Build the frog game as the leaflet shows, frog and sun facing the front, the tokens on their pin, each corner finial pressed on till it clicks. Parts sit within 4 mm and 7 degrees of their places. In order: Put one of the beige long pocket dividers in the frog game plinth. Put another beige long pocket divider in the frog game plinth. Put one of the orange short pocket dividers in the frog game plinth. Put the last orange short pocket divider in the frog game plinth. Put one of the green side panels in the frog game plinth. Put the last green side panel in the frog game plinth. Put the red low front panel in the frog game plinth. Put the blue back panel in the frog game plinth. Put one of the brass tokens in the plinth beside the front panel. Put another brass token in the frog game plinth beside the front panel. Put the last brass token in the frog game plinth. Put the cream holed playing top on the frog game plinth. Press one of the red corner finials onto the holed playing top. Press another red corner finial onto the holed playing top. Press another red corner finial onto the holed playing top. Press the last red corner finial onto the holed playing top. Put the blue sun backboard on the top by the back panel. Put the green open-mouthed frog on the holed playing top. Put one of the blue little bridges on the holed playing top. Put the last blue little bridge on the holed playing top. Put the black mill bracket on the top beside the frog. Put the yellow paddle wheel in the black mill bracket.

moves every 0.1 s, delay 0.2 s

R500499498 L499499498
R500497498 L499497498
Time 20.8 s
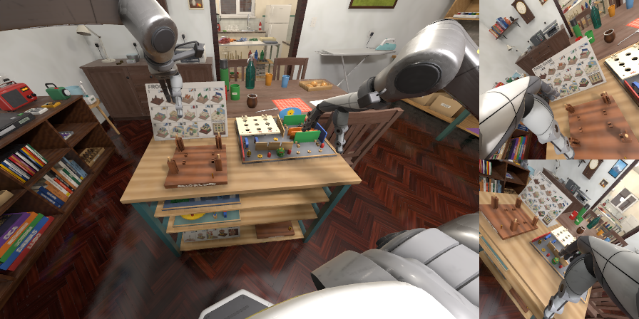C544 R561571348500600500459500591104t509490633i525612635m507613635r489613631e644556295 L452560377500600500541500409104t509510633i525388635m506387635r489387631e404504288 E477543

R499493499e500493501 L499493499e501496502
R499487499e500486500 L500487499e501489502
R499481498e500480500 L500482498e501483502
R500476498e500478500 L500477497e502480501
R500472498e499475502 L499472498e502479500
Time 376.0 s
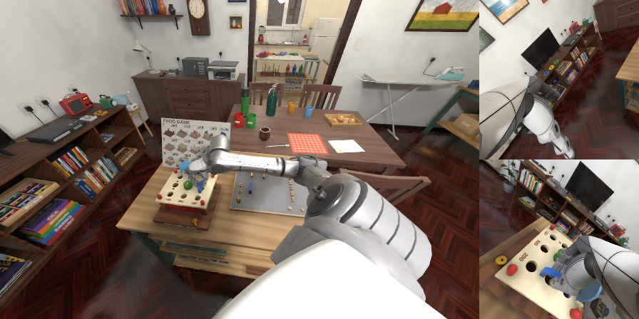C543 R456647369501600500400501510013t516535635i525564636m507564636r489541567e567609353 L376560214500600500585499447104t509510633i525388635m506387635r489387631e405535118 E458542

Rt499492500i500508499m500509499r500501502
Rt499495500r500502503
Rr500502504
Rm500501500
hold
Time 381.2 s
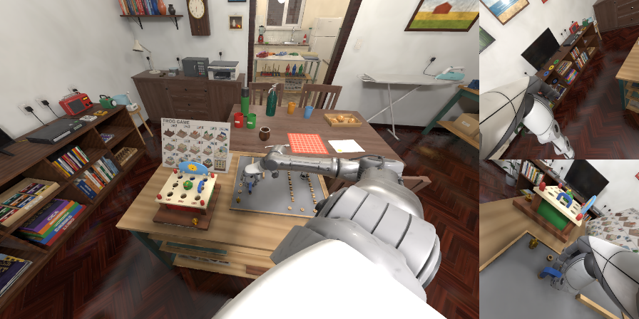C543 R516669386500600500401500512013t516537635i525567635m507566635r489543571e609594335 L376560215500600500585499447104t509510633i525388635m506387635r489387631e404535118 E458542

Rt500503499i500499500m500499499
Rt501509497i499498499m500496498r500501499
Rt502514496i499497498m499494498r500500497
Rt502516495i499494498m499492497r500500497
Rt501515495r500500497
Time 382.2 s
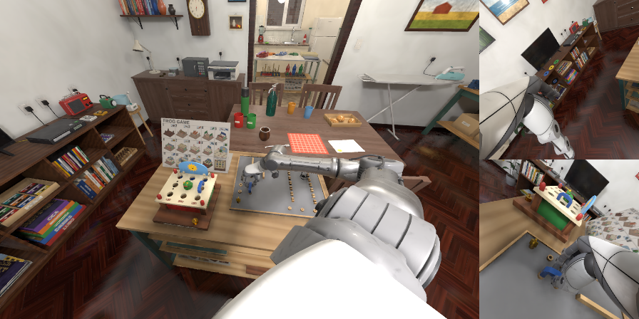C543 R516669386500600500401500512009t517539634i525565635m506564635r489543565e609594335 L376560215500600500585499447104t509510633i525388635m506387635r489387631e404535118 E458542

Rr499499501
hold
Rr500499501
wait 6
R501496499
R501492499
R500486499
R500482500e503493501
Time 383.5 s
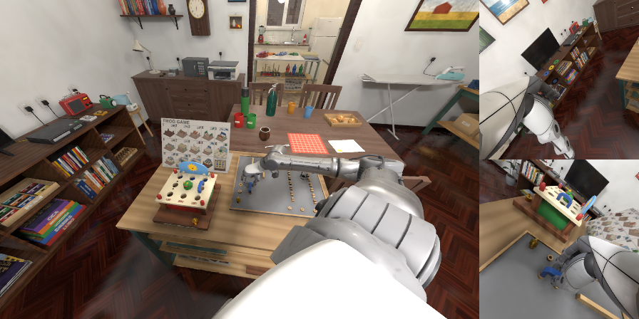C543 R516669386500600500401500512009t517539634i525565635m506564635r488541566e609594335 L376560215500600500585499447104t509510633i525388635m506387635r489387631e404535118 E458542

R500485500
R500491499
R501495499
hold
hold
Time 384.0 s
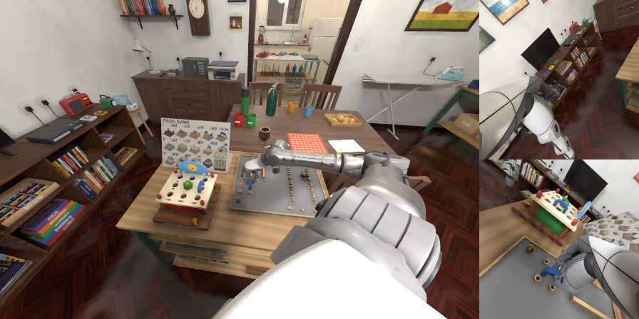C543 R516662386500600500401500512009t517539634i525565635m506564635r488541566e610590336 L376560215500600500585499447104t509510633i525388635m506387635r489387631e404535118 E458542

hold
R498489499
R494478499
R485469497
R475465496
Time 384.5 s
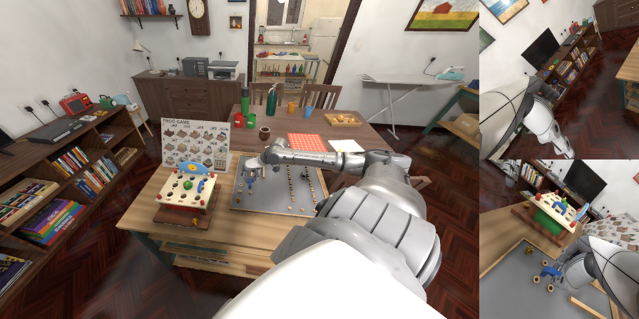C543 R515658386500600500401500512009t517539634i525565635m506564635r488541566e610589336 L376560215500600500585499447104t509510633i525388635m506387635r489387631e404535118 E458542

R463463495501499501500
R454465494
R449469493500499501500
R447473492500499502500
R446477492
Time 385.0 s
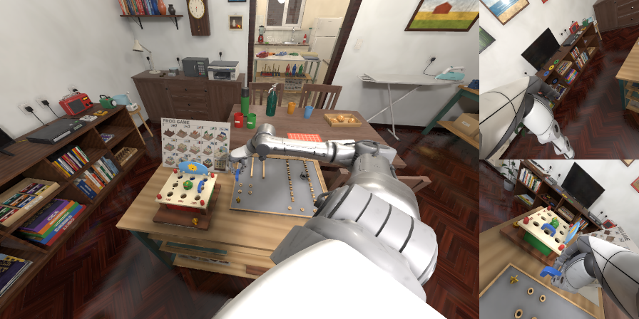C543 R499642384500600501401500511009t517539634i525565635m506564635r488541566e603587344 L375560215500600500585499447104t509510633i525388635m506387635r489387631e404535118 E458542

R444480492
R443483492500499502500
R442486492
R443490492501500502500
R443494492501500502500
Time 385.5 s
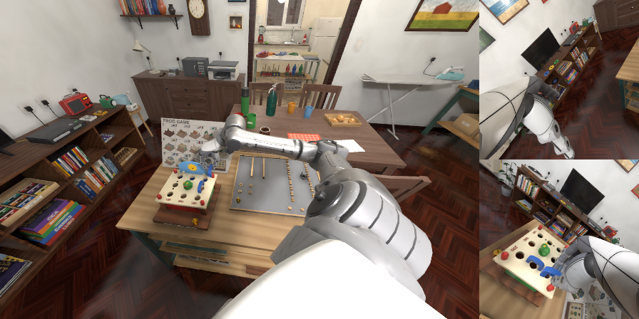C543 R466630379498600500401498510009t517539634i525565635m506564635r488541566e579595356 L376560214500600500585499447104t509510633i525388635m506387635r489387631e404535118 E458542

R446499492501499502500
R451503492
R458509494
R465514495
R474518496501500502500
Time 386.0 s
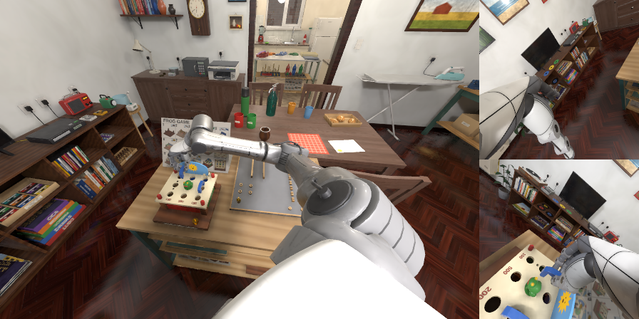C543 R437629375496600501400496509009t517539634i525565635m506564635r488541566e550601361 L376560214500600500585499447104t509510633i525388635m506387635r489387631e405535118 E458542

R482521498
R490521499
R496518500
R500513500
R501508500
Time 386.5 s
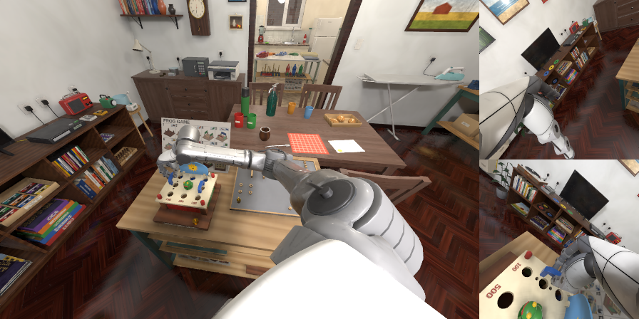C543 R424639373495600501400495509009t517539634i525565635m506564635r488541566e537606358 L376560214500600500585499447104t509510633i525388635m506387635r489387631e405535118 E458542

R502504500
hold
hold
hold
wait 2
R502499500
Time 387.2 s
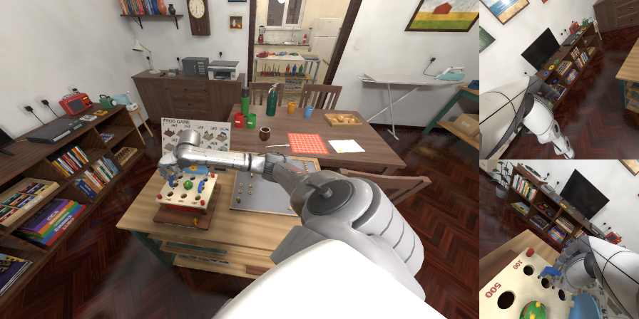C543 R424642373495600502401495509009t517539634i525565635m506564635r488541566e537609357 L376560214501600500585499447104t509510633i525388635m506387635r489387631e405535118 E458542

hold
R502499500
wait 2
R501503500
R501507500499499499500
R502509499
R502507500500500500500
R501506500
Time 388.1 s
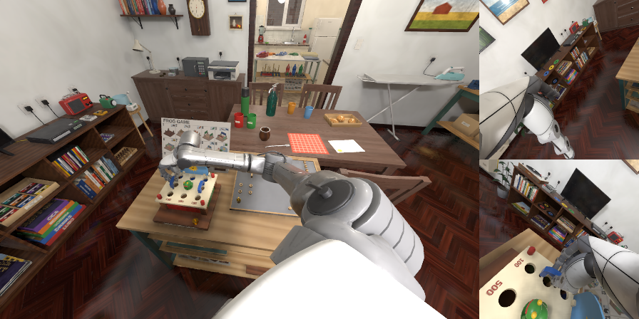C543 R424645373496600501400496508009t517539634i525565635m506564635r488541566e537609357 L376560214501600500585499447104t509510633i525388635m506387635r489387631e405535118 E458542

R501504500
hold
hold
hold
Rt501507498i500497499m500496498r500499501
Rt500501500i500499500m500499500r500499500
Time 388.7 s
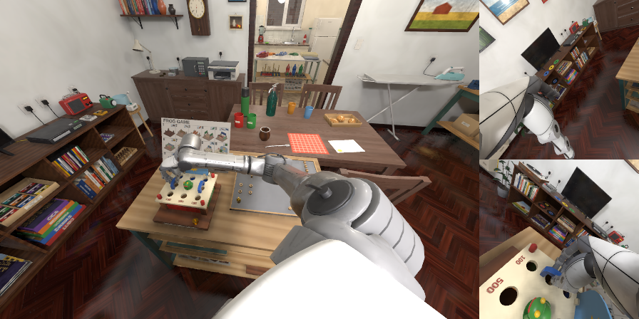C543 R425647373496600501400496508009t517539634i525565635m506564635r488541566e537610356 L376560214501600500585499447104t509510633i525388635m506387635r489387631e405535118 E458542

Rt500499500i500501500m500501500r500501500
Rr500501499
Rt500500499i500501500m500501500
Rt500499500i500502500m500501500
Rt499495500i500505500m500505500r500500501
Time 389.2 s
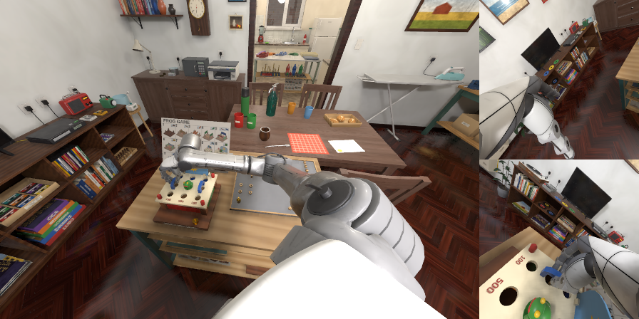C543 R424647373496600501400496508013t516537635i526566635m507566635r488542566e537610356 L376560214501600500585499447104t509510633i525388635m506387635r489387631e405535118 E458542

Rt499491500i500507500m500508500r500501503
Ri500505500m500506500r501501504
Rt499496500i500502500m500502500r501501504
Rt500499500
hold
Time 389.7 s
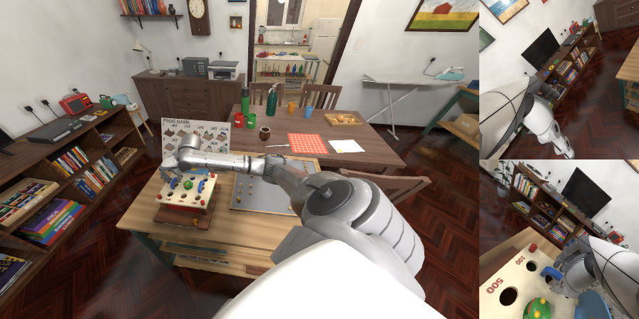C543 R424647373496600501400496508028t515529634i526573636m507573635r489542569e537610356 L376560214501600500585499447104t509510633i525388635m506387635r489387631e405535118 E458542

Rr500501501
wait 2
R501495499
R501489499
R502483500
R502480500
R501484500
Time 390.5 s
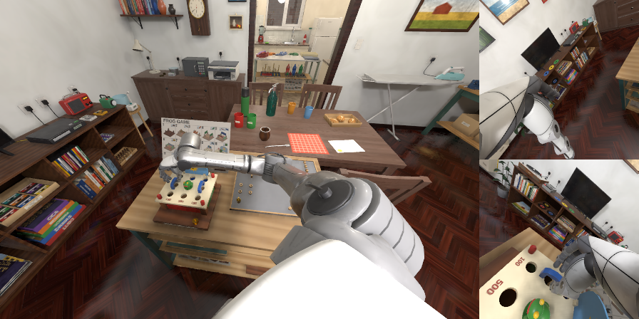C543 R424645373495600501400495508028t515528634i526573635m507573635r489544572e537609356 L376560214501600500585499447104t509510633i525388635m506387635r489387631e405535118 E458542

R501490500
hold
hold
hold
Rt500499500i500502500
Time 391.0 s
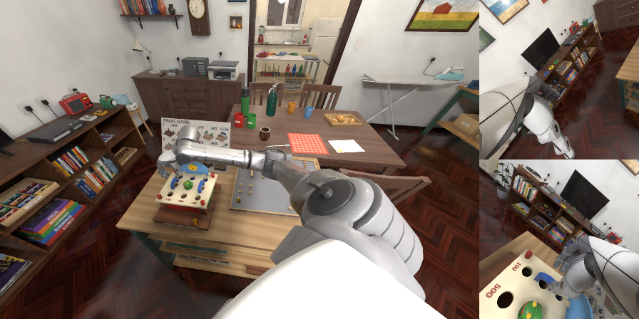C543 R425639373496600501400496508028t515528634i526573635m507573635r489544572e537606358 L376560214501600500585499447104t509510633i525388635m506387635r489387631e405535118 E458542

Rt498491501i498511502m499491494
Rt496478502i496525503m499479476
Rt495470500i495531500m500478460
Rt495471497i494526496m500488458
Ri497514496m501495471
Ri496506498m501497490
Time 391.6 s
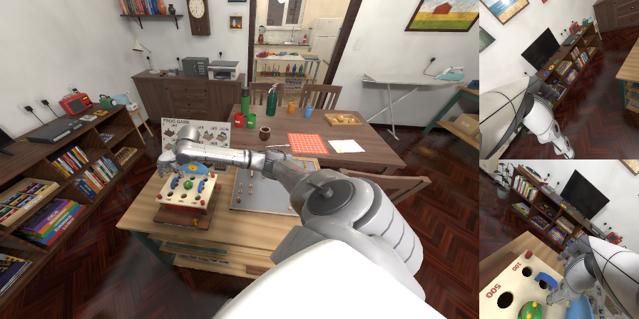C543 R424639373496600501400496508057t511503636i521603637m505549601r489544572e537606358 L376560214501600500585499447104t509510633i525388635m506387635r489387631e405535118 E458542

Rm500499495
hold
hold
hold
hold
hold
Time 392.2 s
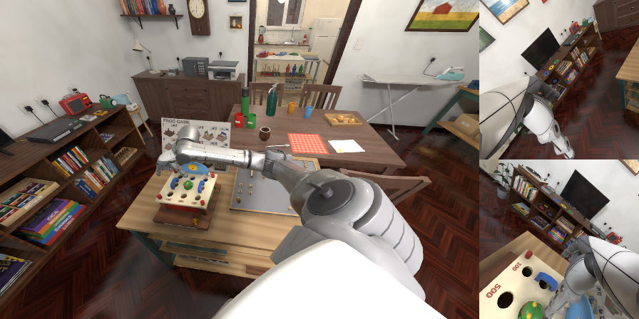C543 R424639373496600501400496508074t509490633i516613634m506547580r489544572e537606358 L376560214501600500585499447104t509510633i525388635m506387635r489387631e405535118 E458542

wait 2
R508492501t501505501i500493501
R517486503t502509501i500489501
R529485505500501500500t502511501i500488501
R541487507500502500500t502510500i500489500
R551490509500503500500t502510500i500490500
R556492511500503499500t502509500i500490500
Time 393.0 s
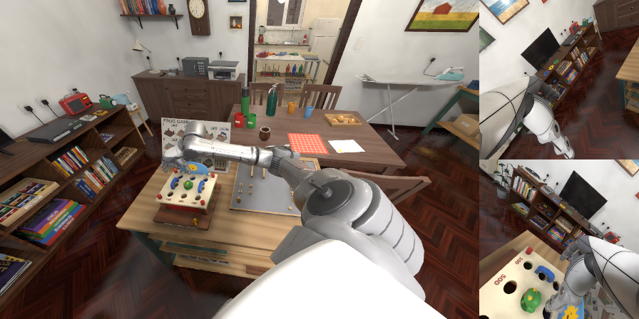C543 R433634375495600501401495509057t510500634i516600636m506547580r489544572e543604360 L376560214501600500585499447104t509510633i525388635m506387635r489387631e405535118 E458542

R558494511499503499500t502510500i500490500e551490494
R559496511499504499500t502510500i500495500
R559498511499504499500t502508500i500495500
R559498512499504499500t499500500
R559500511499505499500t500503499i501491499m500500498r500500498
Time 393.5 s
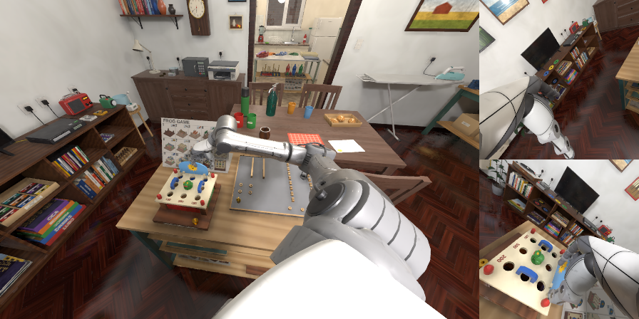C543 R463630381496600502401496516035t513516634i516586635m506547580r489544572e571599357 L376560214501600500585499447104t509510633i525388635m506387635r489387631e405535118 E458542

R559501511500505499500t500499500i500499500m501500500r499500500
R558501511500505499500t500502500r500500501
R558502511499505499500m500500501r500500501
R558503510499505499500e538474476
R557504510500505499500t500501500e534476475
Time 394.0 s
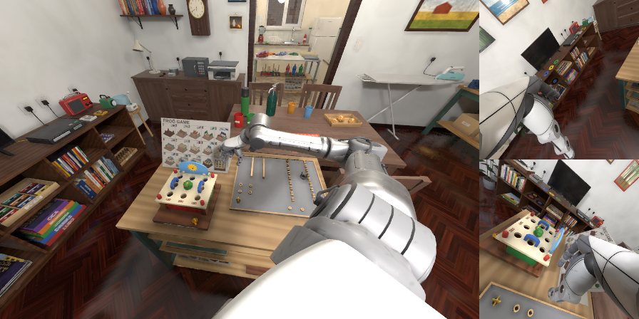C543 R494630388496600502403496525031t513518634i517582635m507547580r489544572e599587348 L376560214501600500585499447104t509510633i525388635m506387635r489387631e404535118 E458542

R557505510500505498500e529478476
R557506510499505498500
R558506511499505499500
R557507511500505499500
R558509510500505499500
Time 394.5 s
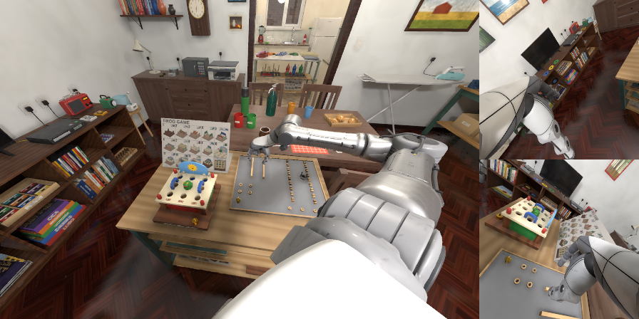C543 R526633394498600501406497534030t513519634i517583636m507547580r489544572e618574334 L376560215501600500585499447104t509510633i525388635m506387635r489387631e404535118 E458542

R557511510499505499500
R557512510499505498500
R556513510500504498500
R556516510500504499500
R555518509499504499500
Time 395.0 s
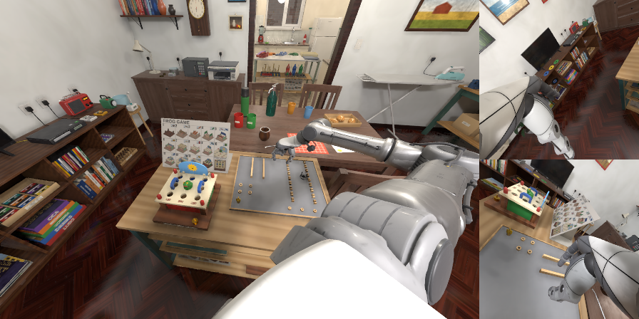C543 R556639401498600501409498542030t513519634i517583636m507547580r489544572e627573321 L375560215500600500585499447104t509510633i525388635m506387635r489387631e404535118 E458542

R553521509499504499500
R550524509500504499500
R542527507500503499500
R533528505500502499500
R522527503500502499500
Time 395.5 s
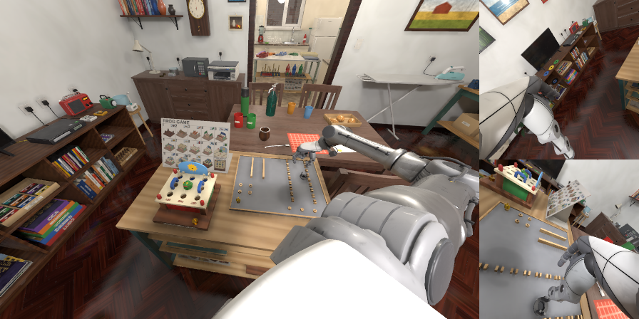C543 R585650407499600500413499549030t513519634i517583636m507547580r489544572e629580314 L375560215500600500585499447104t509510633i525388635m506387635r489387631e404535118 E458542

R513524501
R506517501
R502511499
R501505499
hold
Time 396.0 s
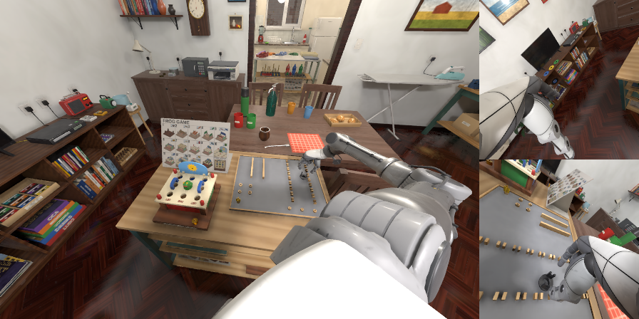C543 R594663408499600500414499550030t513519634i517583636m507547580r489544572e625589315 L375560215500600500585499447104t509510633i525388635m506387635r489387631e404535118 E458542

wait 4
R499498498
R498498498e502495500
hold
R500499499
hold
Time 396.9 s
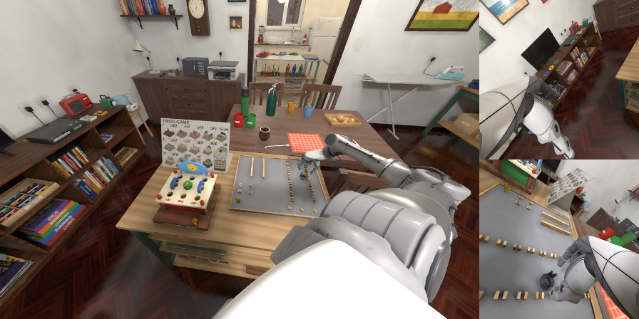C543 R594664408500600500414500550030t513519634i517583636m507547580r489544572e625589315 L375560215500600500585499447104t509510633i525388635m506387635r489387631e404535118 E458542

R500500499
R500504499
R500509500
R500512500501499499500
R500512499
R500511499500500500500
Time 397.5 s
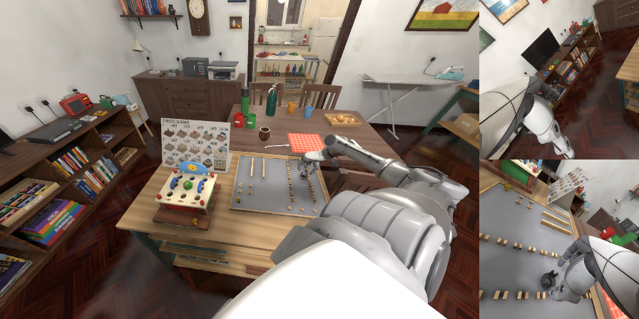C543 R594666408499600500414500550030t513519634i517583636m507547580r489544572e624590316 L375560215500600500585499447104t509510633i525388635m506387635r489387631e404535118 E458542

R501509499
R501506499
R500503499
R500501499
hold
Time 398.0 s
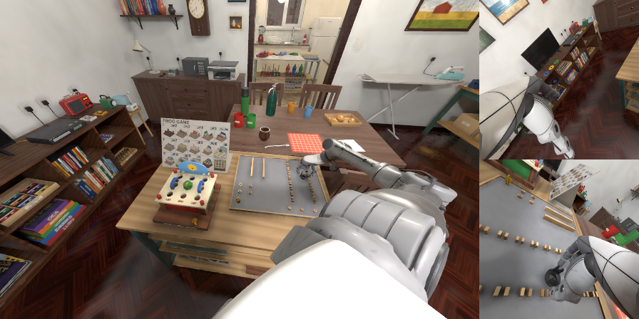C543 R594672408500600500413500550030t513519634i517583636m507547580r489544572e622594317 L375560215500600500585499447104t509510633i525388635m506387635r489387631e404535118 E458542

hold
Rt500501500i499498500
Rt501505500i500495500
Ri500495500
Rt501504500i500494500
Rt501504500i500495500
